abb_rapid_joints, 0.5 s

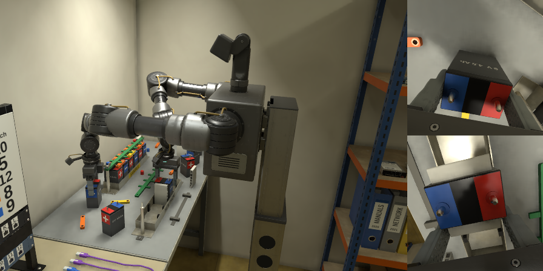R joints 97 1 -118 126 -63 -10 -60, 343 -61 80, 0 0 -100, 100 1 0, 68. L joints 91 1 -115 59 -69 13 -11, 616 82 78, 1 0 -100, 31 -95 0, 70. Torso joints 775. Base. Camera -57 1128 749, 19 -92 -33, -98 -21 5
T_ROB_R: MoveAbsJ [96.9,1.3,-117.6,125.6,-63.1,-9.7,-60.5], vmax, fine, tool0;
T_ROB_R: g_MoveTo 67.7;
T_ROB_L: MoveAbsJ [91.2,0.9,-114.9,59.3,-68.7,13.2,-11.5], vmax, fine, tool0;
T_ROB_L: g_MoveTo 69.9;
Set_torso [775.4];
Set_base [0.0,0.0,0.0];

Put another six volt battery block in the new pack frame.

T_ROB_R: MoveAbsJ [104.1,5.1,-112.8,130.2,-64.1,-2.7,-56.8], vmax, fine, tool0;
T_ROB_R: g_MoveTo 83.7;
T_ROB_L: MoveAbsJ [98.2,5.6,-113.5,80.8,-68.7,11.3,-16.5], vmax, fine, tool0;
T_ROB_L: g_MoveTo 57.7;
Set_torso [778.4];
